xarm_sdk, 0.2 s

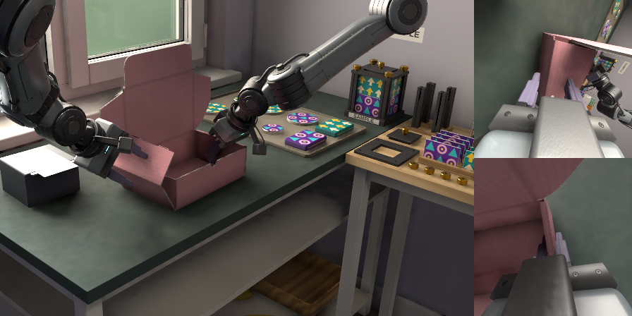R 243 -112 776, 56 1 -83, 2 -100 0, 13. L 218 158 838, 2 -76 -65, 2 -65 76, 52. Base. Camera -605 844 1330, 58 -71 -40, -76 -64 4
right.set_servo_cartesian([243.5, -112.1, 775.9, 180.0, -34.2, 1.2])
right.set_gripper_position(120)
left.set_servo_cartesian([218.2, 158.0, 838.2, 130.9, 0.1, 1.6])
left.set_gripper_position(467)
base.move(0.0, 0.0, 0.0)

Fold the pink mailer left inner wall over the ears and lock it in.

right.set_servo_cartesian([243.2, -112.2, 768.8, 179.9, -35.0, 1.3])
right.set_gripper_position(61)
left.set_servo_cartesian([218.8, 131.7, 834.1, 130.1, -0.1, 1.5])
left.set_gripper_position(466)
base.move(-0.1, 0.0, 0.0)
